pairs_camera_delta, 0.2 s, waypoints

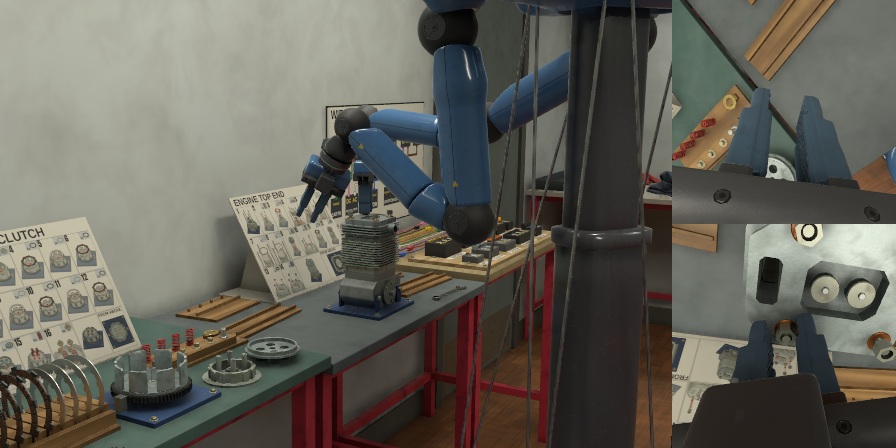R 75 -41 2176, 0 99 17, -20 16 -97, 21. L -62 -25 1857, -43 79 44, 90 40 16, 22. Base. Camera 1349, 0 -99 -17

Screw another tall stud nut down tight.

R: position x=+0 y=-12 z=-2 rotation rx=+0.0 ry=-0.8 rz=-0.1 | L: position x=+0 y=+0 z=+0 | base forward=+0 left=+0 turn_left=+0.0
